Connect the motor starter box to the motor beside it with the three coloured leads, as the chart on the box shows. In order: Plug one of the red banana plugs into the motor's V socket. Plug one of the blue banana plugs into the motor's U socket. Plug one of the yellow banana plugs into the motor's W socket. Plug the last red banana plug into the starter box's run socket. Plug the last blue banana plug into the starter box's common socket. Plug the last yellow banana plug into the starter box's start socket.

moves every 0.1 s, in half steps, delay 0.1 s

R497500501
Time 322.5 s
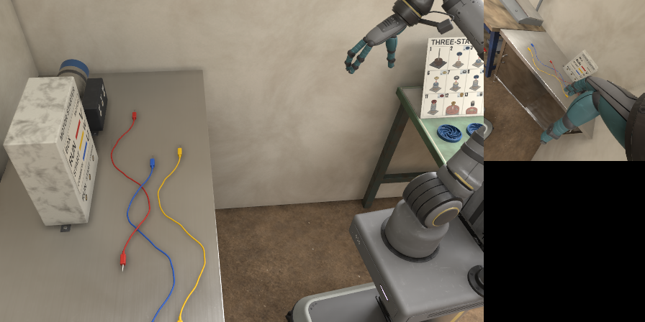C547 R576636452500600500402500478081t513490603i518589604m503590605e645636417

R496500498
R493500496504502497500
R487500491506506494500
R481502485513510489500
R472504480517512484500
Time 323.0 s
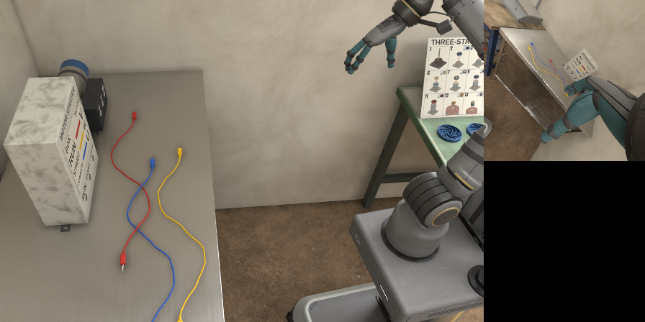C547 R576636451501600502402501479081t513490603i518589604m503590605e645636416

R463506476524516481500
R453510473527520478500
R445518471532522474500e462478457
R436526471536524471500e452476454
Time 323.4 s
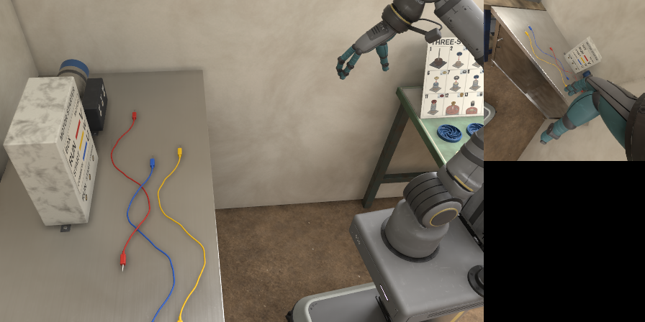C547 R570637448513598514402514490081t513490603i518589604m503590605e641633411

R428538473541524470500e445478455
R422548477544522469500e440480459
R415562482546520470500e433484464
R410574486546516473500e426486472
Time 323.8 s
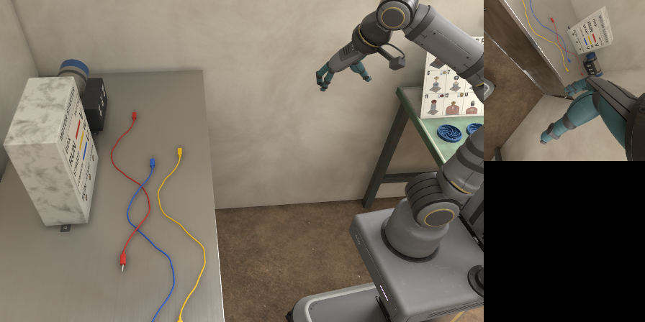C547 R559643443534588533406532510081t513490603i518589604m503590605e632629403

R408588490546510473500e422490481
R409600492543504475500e419494491
R409612492538496480500e419498502
R413620490534488484500e424504514
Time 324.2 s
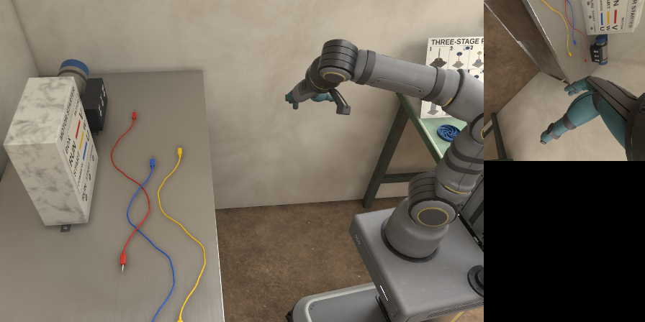C547 R544657442552568552414543529081t513490603i518589604m503590605e617627399

R418624484526482489500e430508526
R425624476516476495500e436510534
R431620468506472501500e445512543
R438610455498470508500e455514551
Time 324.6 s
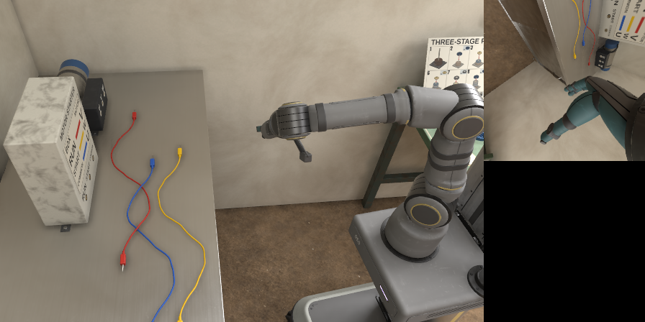C547 R529678440552553568416545529081t513490603i518589604m503590605e604628403

R443596445492468514500e465516556
R450578437485468519500e477516560
R454560433480470525500e486516560
R458538430476472528500e495516561
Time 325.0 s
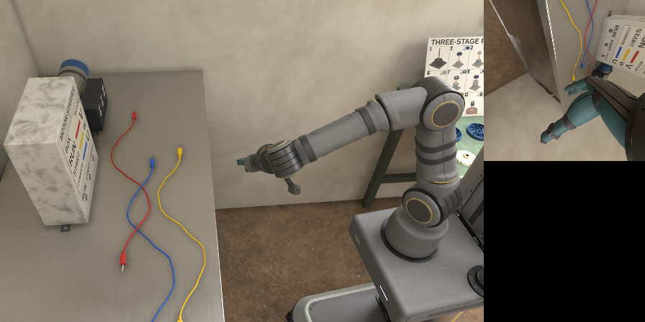C547 R518697432535557574409540512081t513490603i518589604m503590605e596631413

R463518428475474530500e501518557
R468500433475476530500e508516554
R474486438475480530500e513516548
R478478448476482528500e516514542
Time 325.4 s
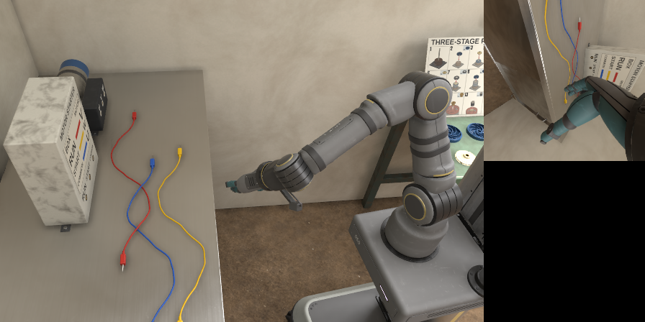C547 R510702419511572569403523492081t513490603i518589604m503590605e596634424

R483474455480486525500e514512537
R488474464484488521500e514510530
R491478475489492517500e511508522
R494484486493494510500
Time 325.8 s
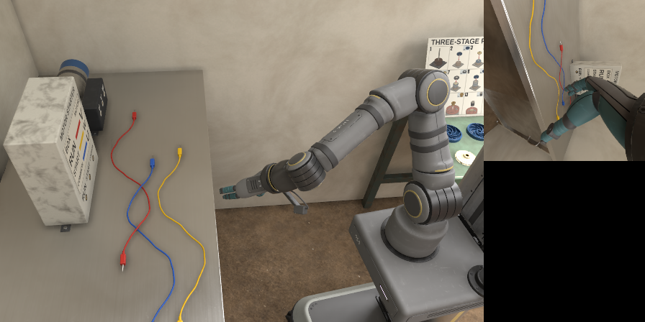C547 R506698410493581559402505480081t513490603i518589604m503590605e599636431

R498492492
hold
hold
hold
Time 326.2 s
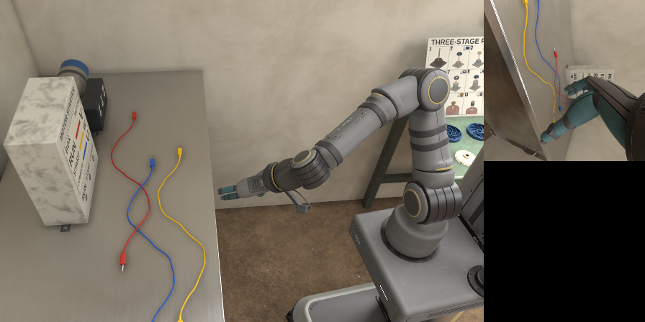C547 R506696408487582556403500478081t513490603i518589604m503590605e600637432

hold
B501498500
B504492499
B508484497
B512475496
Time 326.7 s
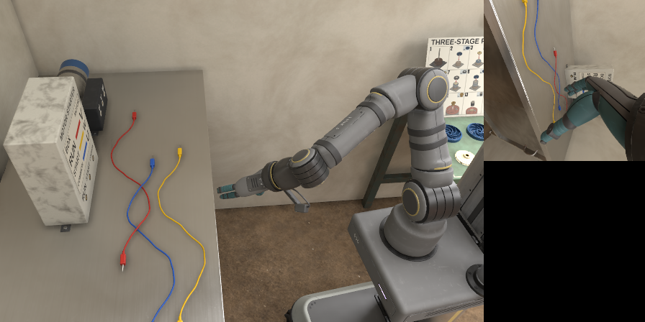C547 R505696409488582556402500478081t513490603i518589604m503590605e599637433

B516468495
B519462495
B522457494
B525451492
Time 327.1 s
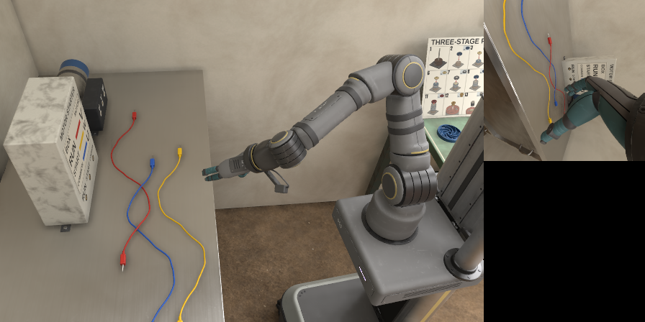C547 R494696424488582556402500479081t513490603i518589604m503590605e590637445

B527446491
B528442491
B530440491
B531438491
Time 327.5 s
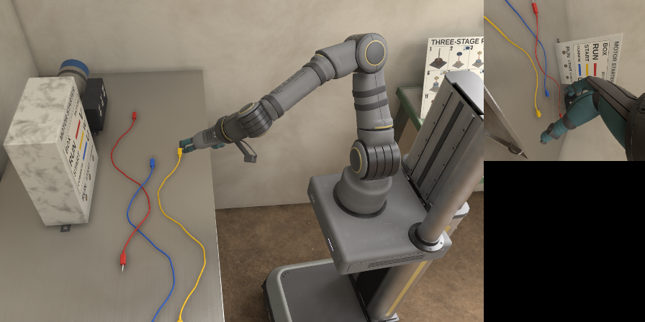C547 R478696449490582556402500482081t513490603i518589604m503590605e575637466

B531437491
B531437491
B531439491
B530441491
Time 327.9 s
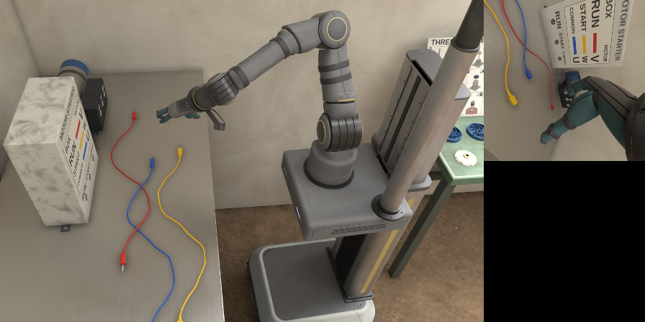C547 R460696477492582557401500485081t513490603i518589604m503590605e558637491

B528443491
R500498500 B526447492
B523452493
B521458494
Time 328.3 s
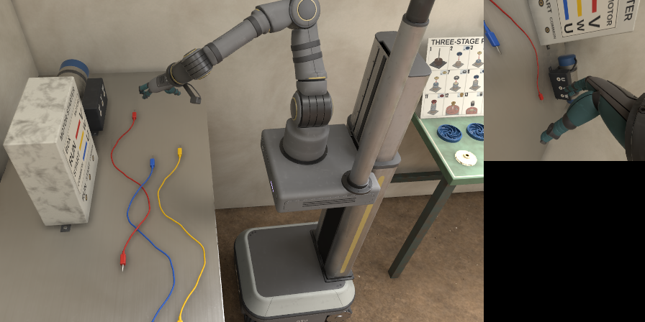C547 R445696502493582557401500487081t513490603i518589604m503590605e542637515

B518465494
B514471495
B511478497
B507486498
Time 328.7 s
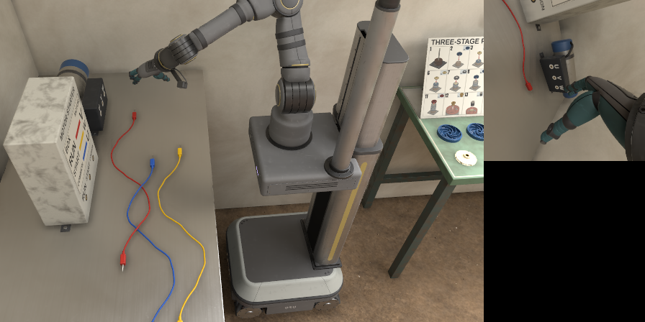C547 R436696518494582557401500489081t513490603i518589604m503590605e533637530

B503494499
hold
hold
hold
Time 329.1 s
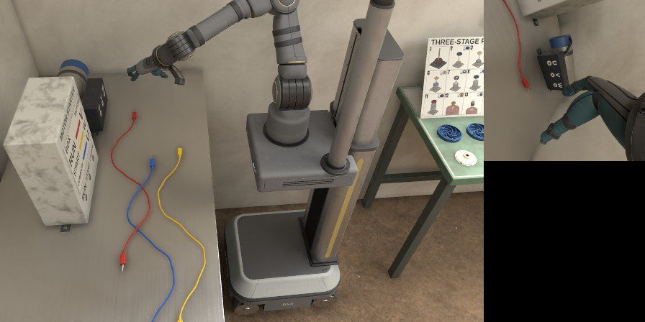C547 R435696520494582557401500489081t513490603i518589604m503590605e531637534

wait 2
Rm500497500
Ri498500500m500480498
Ri496500500m500457483
Ri496500500m501453463
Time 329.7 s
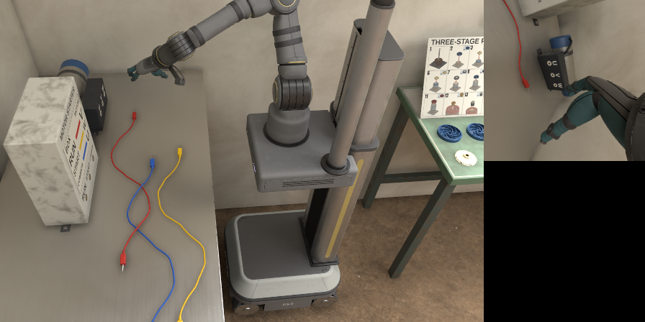C547 R435696520494582557401500489081t513490603i517589604m503583605e531637534

Ri497500500m502471463
Rm501489477
hold
Rm500499495
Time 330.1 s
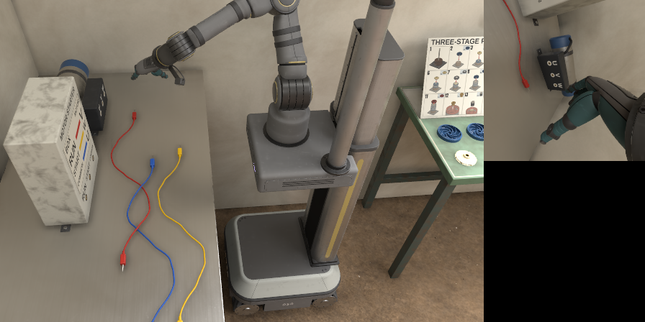C547 R435696520494582557401500489061t513489603i513589604m505538567e531637534

Rt500501500i500499500
R494510499t500507501i500494501
R485522499t500512501i500488501
R471544496t500515501i500485501
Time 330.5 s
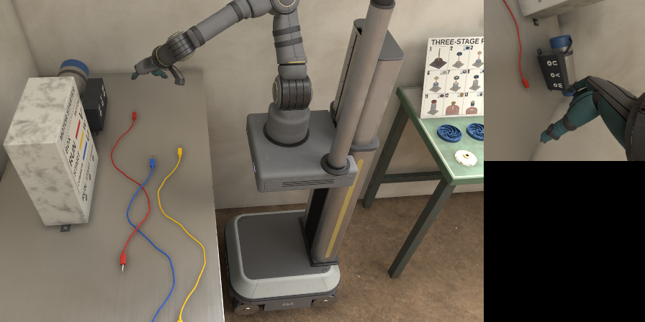C547 R435696520494582557401500489057t513492604i513586604m505537562e531637534

R458566494t500513500i500487500
R446582491i500494500e422530502
R440588489t500510500i500490500e411546509
R442586490t500502500i500498500
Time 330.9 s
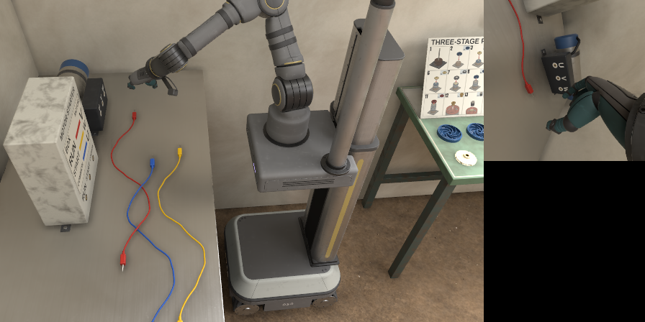C547 R428707519494582557401501489034t513507604i513571605m505537562e521639532

R449578489t500506500i500494500
R464562495t501521496i501480496m501500498
R482544500t500499500i500499500m501500500
R492522502t500495500i500506500m500500501
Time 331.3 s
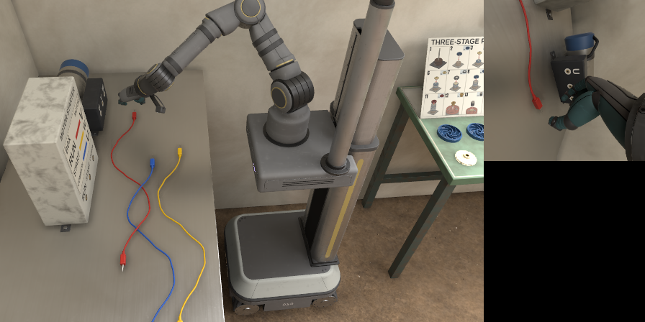C547 R419721517495582557401501489019t513517604i513561605m505537562e508647534

hold
R499502502
hold
hold
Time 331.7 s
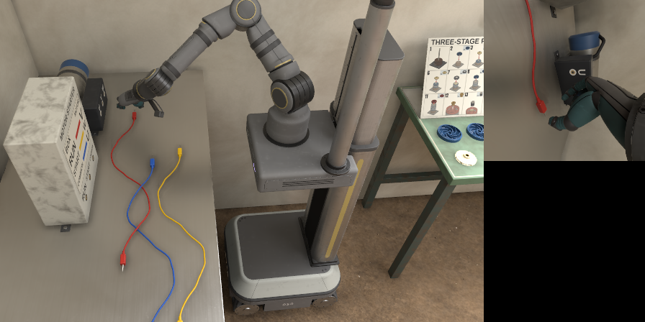C547 R418724518494582557401500489026t513513604i513566605m505537563e506649534

R499510502t500503500i500499500
R497522501t500506500i500496500
R496536503
R496542503t500504500i500496500
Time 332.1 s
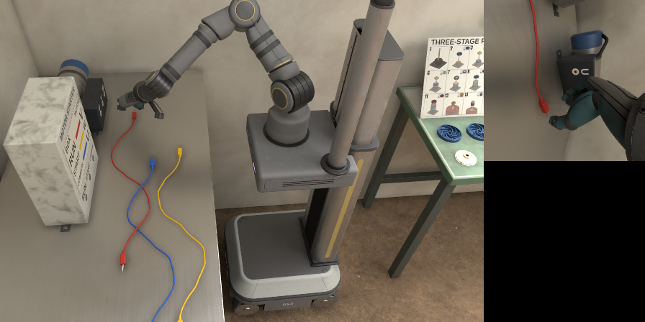C547 R418726518494582557401500489022t513516604i513564605m505537563e505650534

R496538503t500503500i500496500e484522509
R499528502t500503500i500496500
R499516502t500503500
R500510500t500503500i500497500
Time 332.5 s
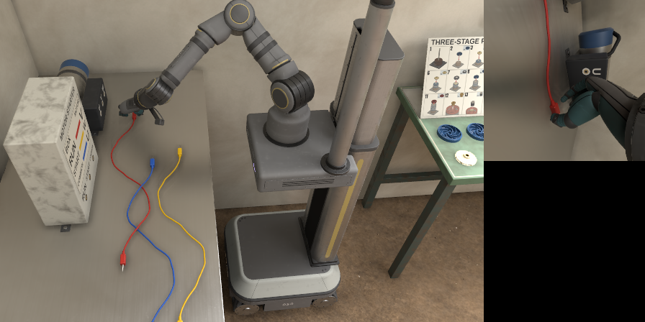C547 R417733518494582557401500489016t513520604i513560605m505537563e503653535

Rt499503500i499497500
R500502500t499503500i499497500
Rt500504500i500497500
Ri500496500
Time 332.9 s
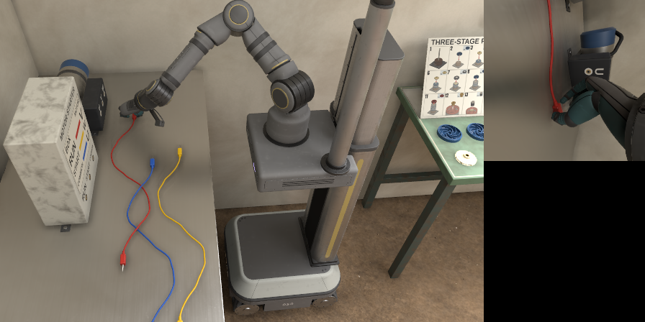C547 R417734518494582557401500489011t512523604i513557605m505537563e502654535

R500500500t500503500i500496500
Rt500503500i500496500
Rt500504500i500496500
Rt500504500i500496500
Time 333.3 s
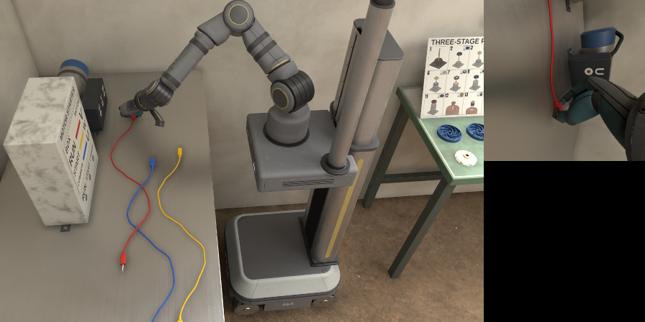C547 R417734518494582557401500489005t513527604i513552605m505537563e502654535

Rt500504500i501496500
Rt501504499i501495499
Rt501513495i502487495m500500497
Rt503521491i504479490
Rt502522490i504478489
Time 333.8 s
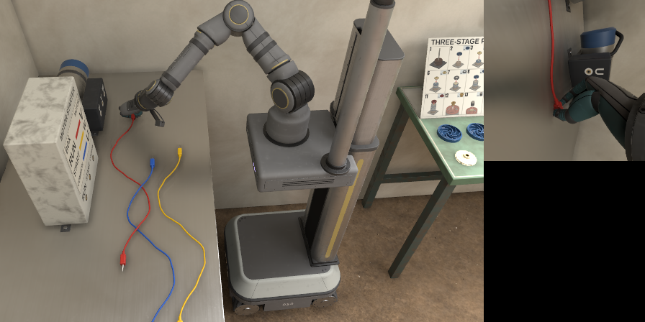C547 R417734518494582557401500489002t513529604i513550605m505537562e502654535

Rt502523490i504478490m500500497
hold
Rm500500497
Rt503522490m500500497
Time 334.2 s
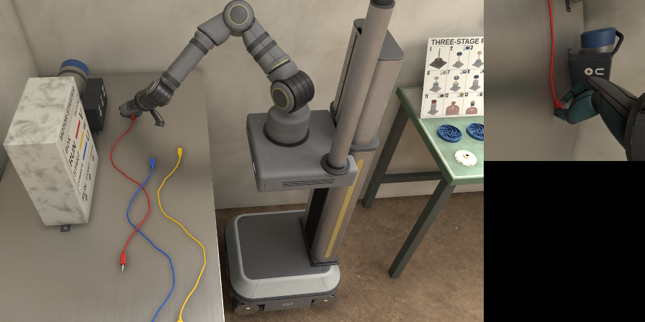C547 R417734518494582557401500489001t513530604i514549605m505537558e502654535

hold
R500498500503494499500
R500496500504486497500m500500498
R500492500507474495500
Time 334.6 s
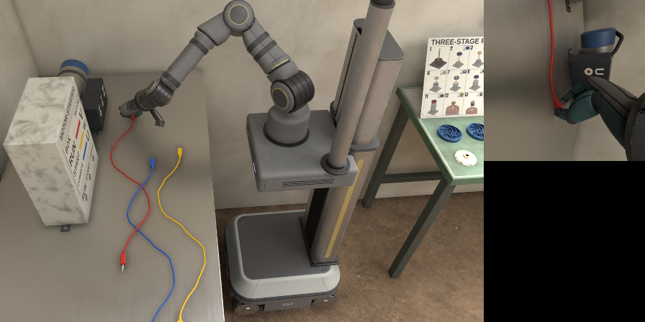C547 R417734518494582557401501488000t512530604i514550605m505537555e502654535

R502490501509466491500
R502488501510460490500t504521491i503477489m500501498
R503486499510456490500
R502486501512456490500e527486510
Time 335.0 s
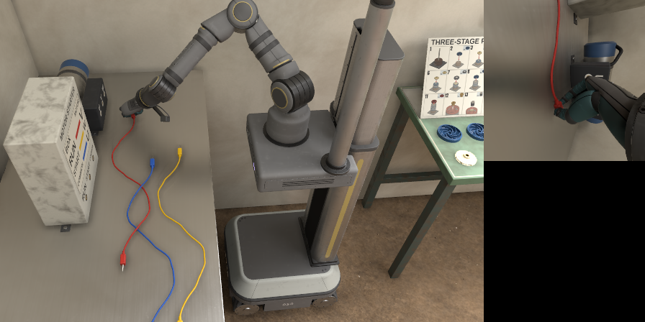C547 R417732518486579560405506470000t512530604i514550605m505537553e505651536

R502486501513456489500e525488509
R498486504513456489500
R494482506513456489500
R490480510512456490500
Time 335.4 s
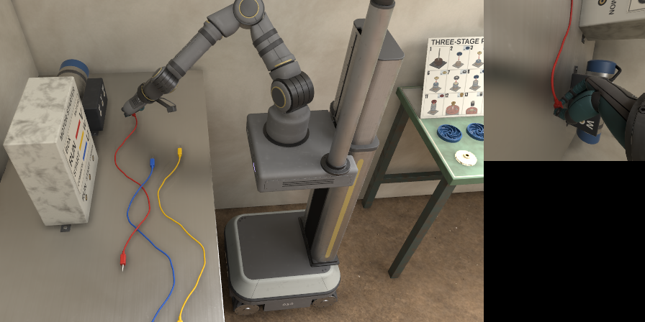C547 R417729518475576560417516446001t513530604i514550605m505538552e510649537

R487480511510456490500
R486480513510456490500
R484480512513456489500e506528535
R486480513513456489500e503540545
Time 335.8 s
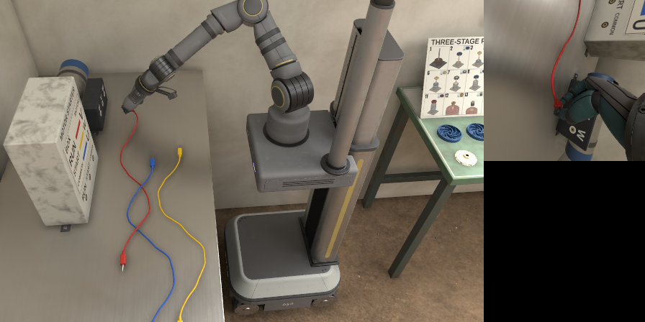C547 R415726520464574557436525427001t513530604i514550605m505538552e512648539

R486480513513454489500e501548546
R486482513512454490500e498550542
R485484510514454491500e491550534
R486490509515456490500
